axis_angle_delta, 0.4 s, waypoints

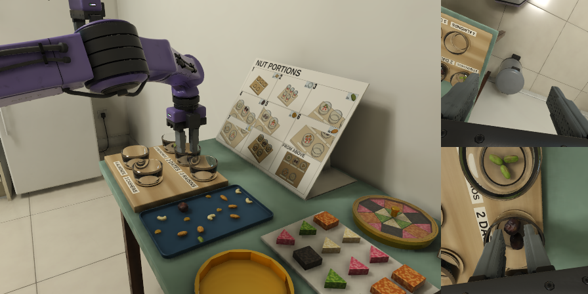R 617 -151 52, 0 0 -100, 99 -16 1, 28. L 492 109 303, 0 0 -100, 0 100 0, 94. Base. Camera 138 -781 413, 63 66 -41, 73 -68 3

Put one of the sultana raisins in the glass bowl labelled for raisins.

right position: -1.6 -4.9 6.5; rotation: 0.00 -0.01 1.00 17.0
left position: 0.0 0.0 0.0
base: 0.0 0.0 0.0
